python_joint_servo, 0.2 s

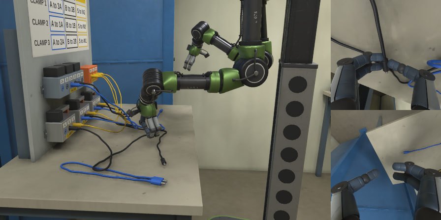R joints 6 -17 137 -37 -95 -102, 400 -310 222, 34 2 -94, -3 100 1, 26, tips 0 -22 130, 12 21 130, -12 21 131. L joints 23 -11 101 38 -78 114, 403 280 26, -8 -8 -99, 76 -65 -1, 7, tips 0 11 127, 12 -12 130, -12 -13 130. Torso joints 770. Base. Camera 23 1288 405, 29 -92 -25, -95 -30 1
right.servo_j([0.100, -0.290, 2.396, -0.637, -1.651, -1.778])
right.gripper.move(0.026)
right.move_thumb(0.000, -0.022, 0.130)
right.move_index(0.012, 0.021, 0.130)
right.move_middle(-0.012, 0.021, 0.131)
left.servo_j([0.407, -0.184, 1.758, 0.671, -1.369, 1.994])
left.gripper.move(0.007)
left.move_thumb(0.000, 0.011, 0.127)
left.move_index(0.012, -0.012, 0.130)
left.move_middle(-0.012, -0.013, 0.130)
torso.move(0.770)
base.move(0.000, 0.000, 0.000)

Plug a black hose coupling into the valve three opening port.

right.gripper.move(0.025)
right.move_middle(-0.012, 0.021, 0.130)
left.servo_j([0.335, -0.214, 1.952, 0.592, -1.495, 1.971])
left.gripper.move(0.000)
left.move_thumb(0.000, 0.005, 0.124)
left.move_index(0.012, -0.006, 0.127)
left.move_middle(-0.012, -0.007, 0.127)
